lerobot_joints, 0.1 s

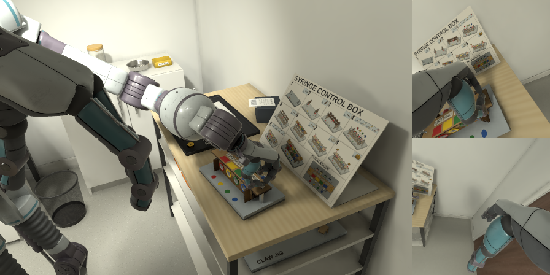R joints 76 68 -35 120 -109 96 -139, 591 -364 534, 0 0 -100, 100 0 0, 119, tips 21 -14 152, 30 130 154, 6 130 155. L joints 57 25 -56 86 14 -92 81, 786 141 92, 1 0 -100, -79 -61 -1, 4, tips 24 -39 133, 27 -72 136, 8 -55 85. Torso joints 556. Base. Camera 769 -581 729, -16 82 -54, 99 15 -7
{"right_j1.pos": 75.8, "right_j2.pos": 67.7, "right_j3.pos": -35.2, "right_j4.pos": 119.5, "right_j5.pos": -108.9, "right_j6.pos": 95.8, "right_j7.pos": -139.5, "right_grip.pos": 100, "right_thumb_x.pos": 21.3, "right_thumb_y.pos": -13.6, "right_thumb_z.pos": 151.9, "right_index_x.pos": 30.0, "right_index_y.pos": 129.6, "right_index_z.pos": 153.6, "right_middle_x.pos": 5.7, "right_middle_y.pos": 130.2, "right_middle_z.pos": 154.5, "left_j1.pos": 56.9, "left_j2.pos": 25.0, "left_j3.pos": -56.1, "left_j4.pos": 85.9, "left_j5.pos": 13.6, "left_j6.pos": -92.0, "left_j7.pos": 80.9, "left_grip.pos": 3, "left_thumb_x.pos": 24.1, "left_thumb_y.pos": -39.1, "left_thumb_z.pos": 133.1, "left_index_x.pos": 26.8, "left_index_y.pos": -71.6, "left_index_z.pos": 136.3, "left_middle_x.pos": 8.5, "left_middle_y.pos": -54.7, "left_middle_z.pos": 84.8, "t1.pos": 556.3, "forward.pos": 0.0, "left.pos": 0.0, "turn_left.pos": 0.0}

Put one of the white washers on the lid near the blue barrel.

{"right_j1.pos": 75.7, "right_j2.pos": 67.7, "right_j3.pos": -35.2, "right_j4.pos": 119.5, "right_j5.pos": -108.9, "right_j6.pos": 95.7, "right_j7.pos": -139.5, "right_grip.pos": 100, "right_thumb_x.pos": 21.2, "right_thumb_y.pos": -13.5, "right_thumb_z.pos": 151.9, "right_index_x.pos": 30.0, "right_index_y.pos": 129.5, "right_index_z.pos": 153.6, "right_middle_x.pos": 5.7, "right_middle_y.pos": 130.2, "right_middle_z.pos": 154.5, "left_j1.pos": 56.7, "left_j2.pos": 24.9, "left_j3.pos": -56.1, "left_j4.pos": 85.6, "left_j5.pos": 13.4, "left_j6.pos": -91.7, "left_j7.pos": 81.0, "left_grip.pos": 0, "left_thumb_x.pos": 24.5, "left_thumb_y.pos": -42.5, "left_thumb_z.pos": 131.8, "left_index_x.pos": 27.3, "left_index_y.pos": -68.7, "left_index_z.pos": 134.8, "left_middle_x.pos": 8.5, "left_middle_y.pos": -54.7, "left_middle_z.pos": 85.0, "t1.pos": 556.3, "forward.pos": 0.0, "left.pos": 0.1, "turn_left.pos": 0.0}
